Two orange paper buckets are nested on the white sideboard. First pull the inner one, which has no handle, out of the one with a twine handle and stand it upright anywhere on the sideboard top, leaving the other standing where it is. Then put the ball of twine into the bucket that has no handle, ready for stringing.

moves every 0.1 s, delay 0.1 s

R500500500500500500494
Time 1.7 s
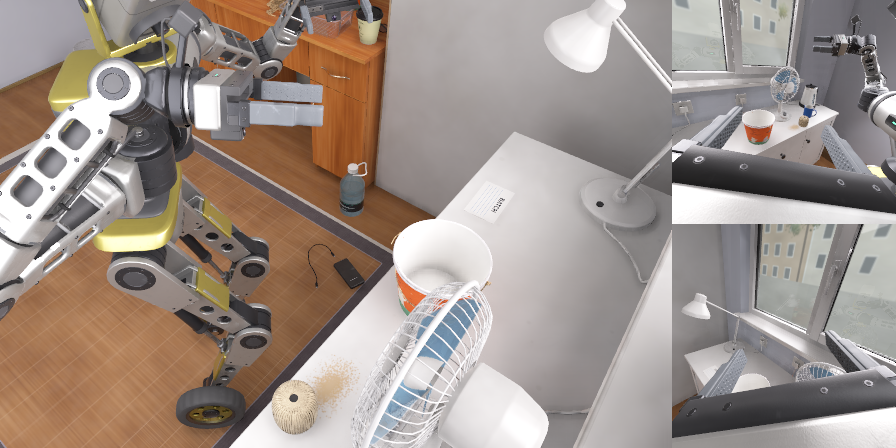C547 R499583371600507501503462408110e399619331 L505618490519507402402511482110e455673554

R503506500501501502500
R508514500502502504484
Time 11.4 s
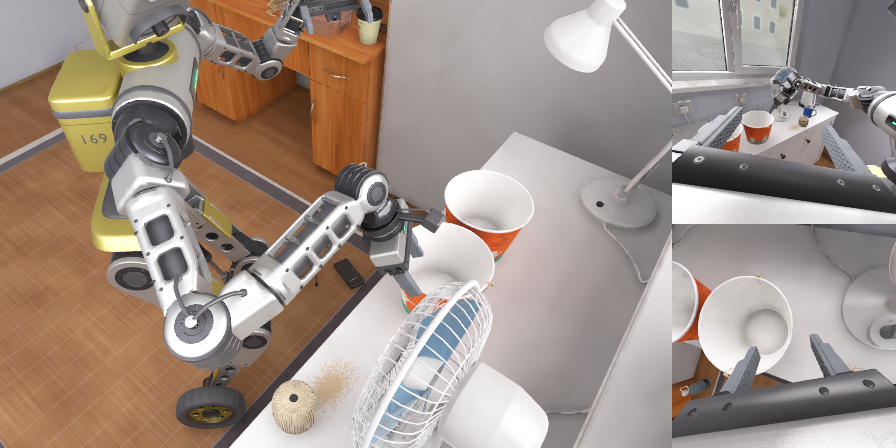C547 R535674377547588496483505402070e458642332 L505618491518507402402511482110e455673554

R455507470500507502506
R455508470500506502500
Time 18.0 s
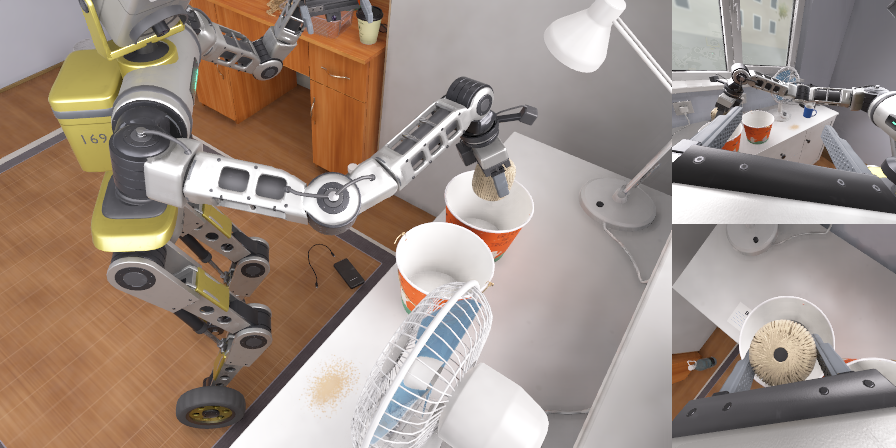C547 R582668433543590509521500402071e502639387 L505618490519507402402511482110e455673554

R501500499500500499500
hold
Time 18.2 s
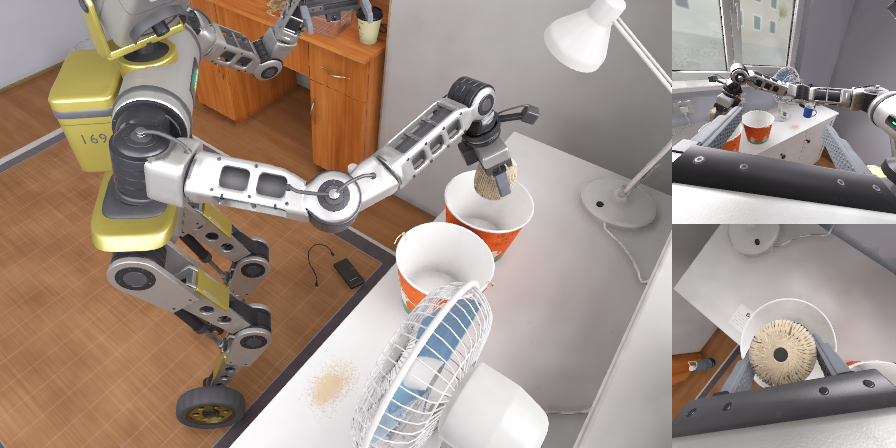C547 R582668433543590510521500402071e502639388 L505618491519507402402511482110e455673554

hold
hold
R502510501
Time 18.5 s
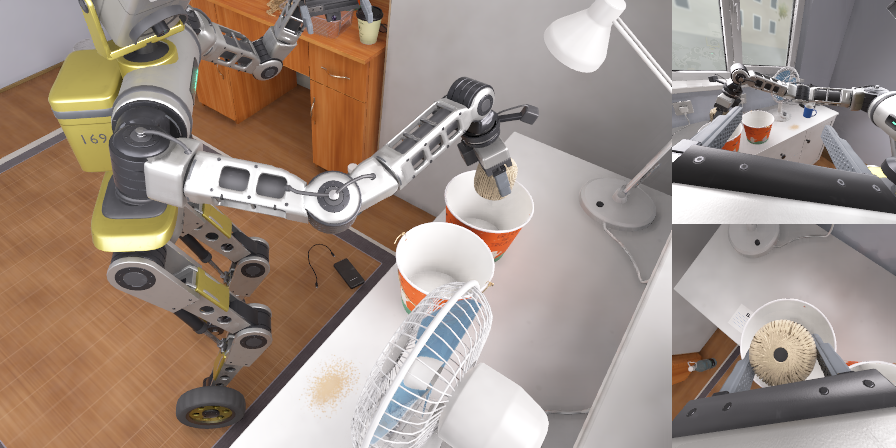C547 R582668433544590509521500402071e502639387 L505618491519507402402511482110e455673554

R505521501
R509535502
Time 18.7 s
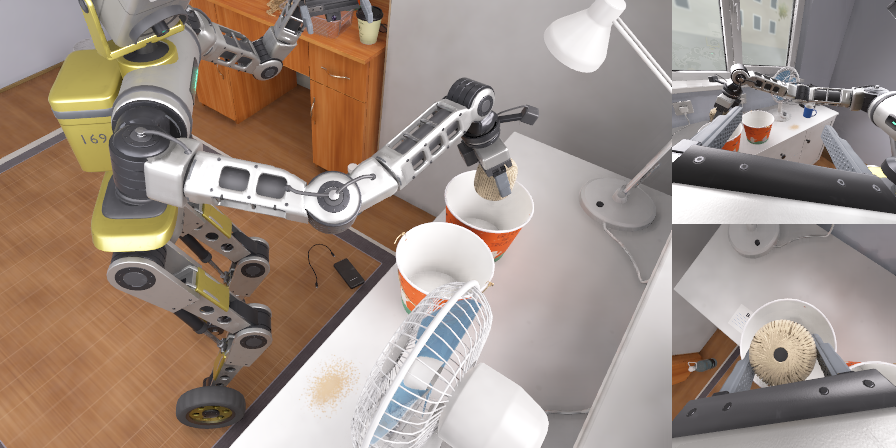C547 R582669433544590509521500402071e502640388 L505618491519507402402511482110e455673554

R511544503
R509549503
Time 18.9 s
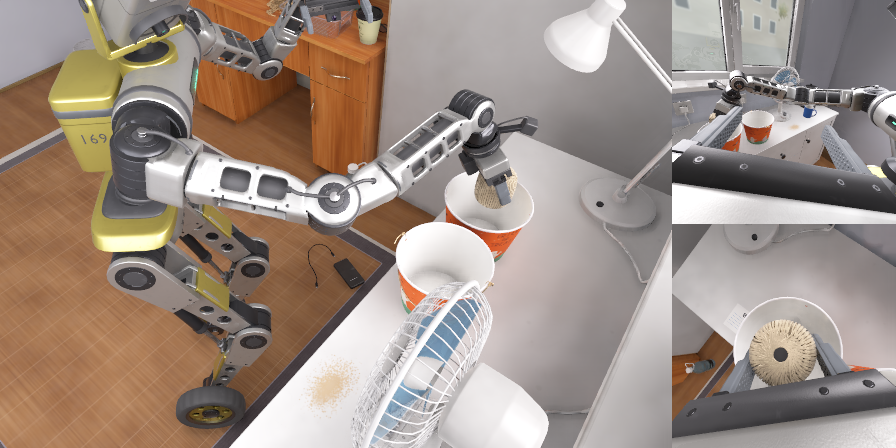C547 R584676433543590509521500402071e501642389 L505618490519507402402511482110e455673554

R506548502
R503545501
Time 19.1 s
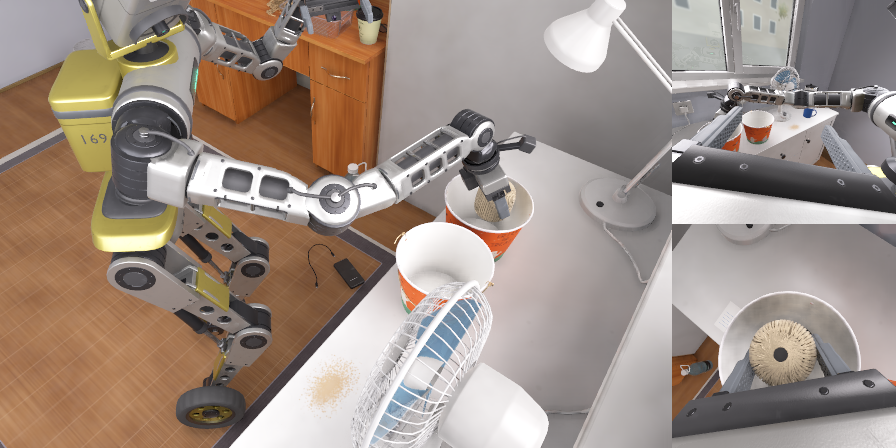C547 R586687434543590509521500402071e501646392 L505618491519507402402511482110e455673554

R501540501
R500530500
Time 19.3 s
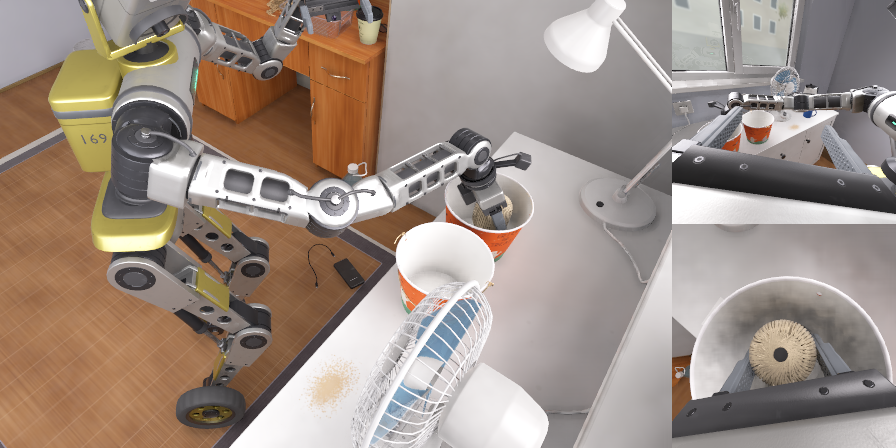C547 R587697434543590509521500402071e500649394 L505618490519507402402511482110e455673554

R500520500
R500510500
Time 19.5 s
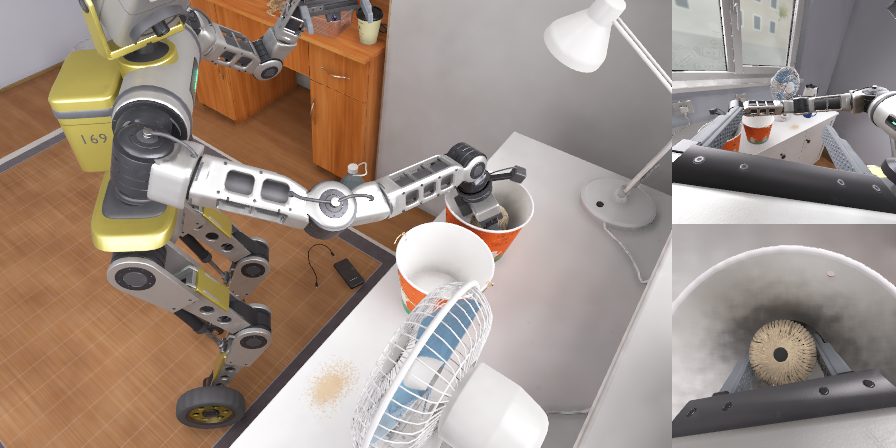C547 R587704434543590509521500402071e499652396 L505618491519507402402511482110e455673554

hold
hold
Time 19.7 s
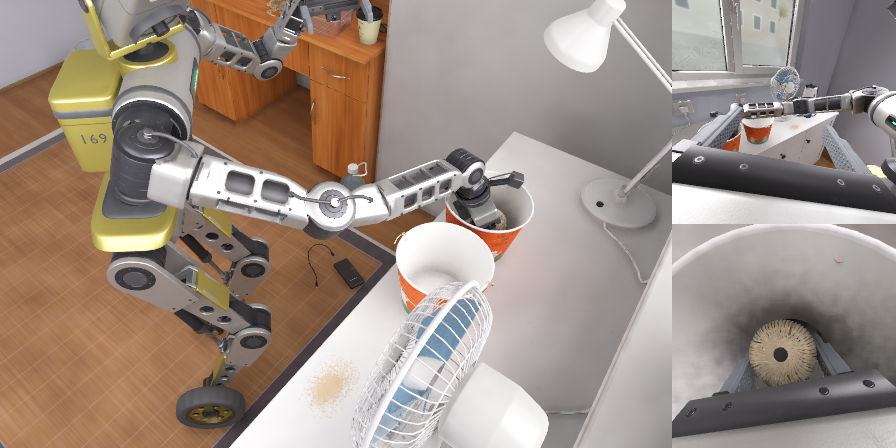C547 R587707434543590510521500402071e499653396 L505618491519507402402511482110e455673554

R500500499500500500515
hold
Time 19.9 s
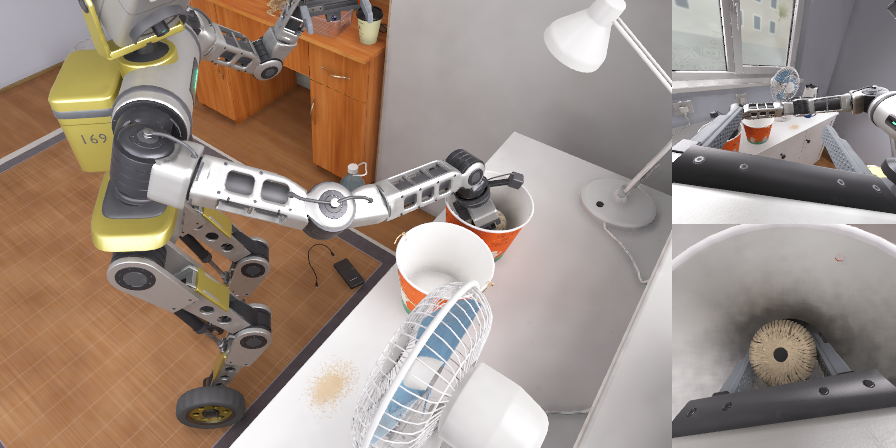C547 R587707434544590510521500402071e499653396 L505618491519507402402511482110e455673554

hold
hold
